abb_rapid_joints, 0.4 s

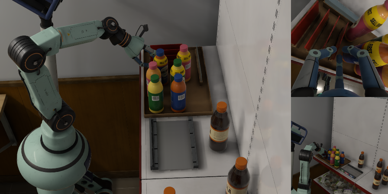R joints -39 -20 121 -50 44 156, 396 157 79, 73 -2 -69, -1 -100 1, 18, tips 0 -17 147, 14 8 147, -15 8 147. Torso joints 271. Base. Camera 393 -1190 1199, -3 71 -70, 100 -2 -6
MoveAbsJ [-39.5,-20.2,121.0,-49.7,44.1,156.0], vmax, fine, tool0;
g_MoveTo 17.6;
Set_thumb [0.0,-17.3,146.8];
Set_index [14.5,8.1,146.7];
Set_middle [-14.5,8.0,146.7];
Set_torso [271.0];
Set_base [0.0,0.0,0.0];

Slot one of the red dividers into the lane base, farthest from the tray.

MoveAbsJ [-39.2,-19.6,123.9,-52.6,41.6,159.7], vmax, fine, tool0;
g_MoveTo 17.8;
Set_thumb [0.0,-17.1,147.1];
Set_index [14.7,8.2,146.8];
Set_middle [-14.7,8.2,146.8];
